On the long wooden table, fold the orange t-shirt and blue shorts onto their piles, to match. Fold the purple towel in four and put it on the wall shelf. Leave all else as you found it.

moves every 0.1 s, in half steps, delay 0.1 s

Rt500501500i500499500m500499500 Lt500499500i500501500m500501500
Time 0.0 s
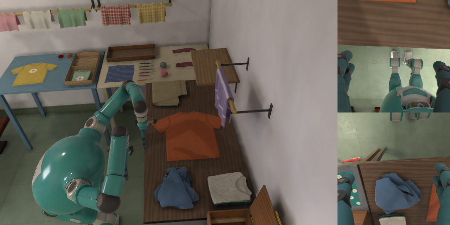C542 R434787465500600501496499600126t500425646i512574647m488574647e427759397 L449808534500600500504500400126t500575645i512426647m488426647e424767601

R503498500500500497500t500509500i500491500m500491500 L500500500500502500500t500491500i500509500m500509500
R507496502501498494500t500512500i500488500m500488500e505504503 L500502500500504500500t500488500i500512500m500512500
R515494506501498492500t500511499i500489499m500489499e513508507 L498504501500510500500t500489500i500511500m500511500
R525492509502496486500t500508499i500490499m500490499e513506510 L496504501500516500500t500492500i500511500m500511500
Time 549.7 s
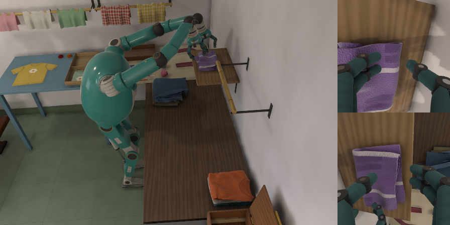C542 R535741645524597501403524497052t500465645i512534646m488534647e476717596 L559747685541591503591459506040t500529646i512472647m488472647e471722708

L478480504
L478484504501500504500
L477488506499500506500
L475490504
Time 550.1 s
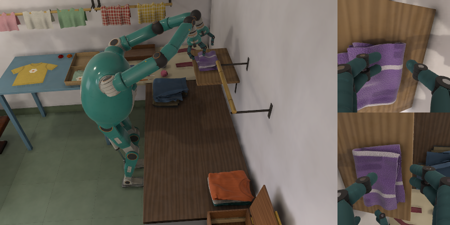C542 R535741645524597501403524497052t500465645i512534646m488534647e476717596 L554744686537593503592462506040t500529646i512472647m488472647e469720710

L474492503501500504500
L472492504499500506500
L472492504499500506500
L474494505
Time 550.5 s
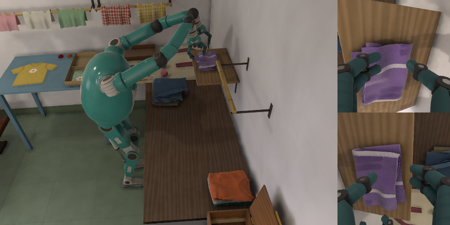C542 R535741645524597501403524497052t500465645i512534646m488534647e476717596 L548742687535594502594465507040t500529646i512472647m488472647e468720715

L475498504501500504500
L482498504
L490500500
L494500499498500501500
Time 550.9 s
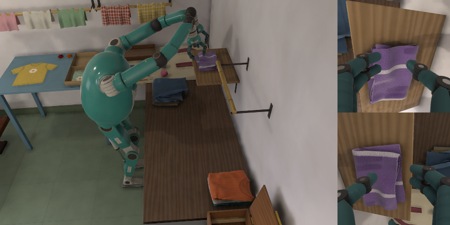C542 R535741645524597501403524497052t500465645i512534646m488534647e476717596 L544742687533594503594467506040t500529646i512472647m488472647e467719719

hold
hold
hold
L500500503t500504500i500496500m500496500
L501500507500500497500t500512500i500488500m500488500
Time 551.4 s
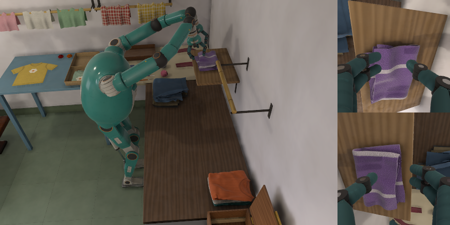C542 R535741645524597501403524497052t500465645i512534646m488534647e476717596 L543742687532595502594467507040t500529646i512472647m488472647e467720719

L501500517501500492500t500520500i500480500m500480500
L497500525500500487500t500520500i500479500m500479500
L496502534499502486500
L497502538500502484500
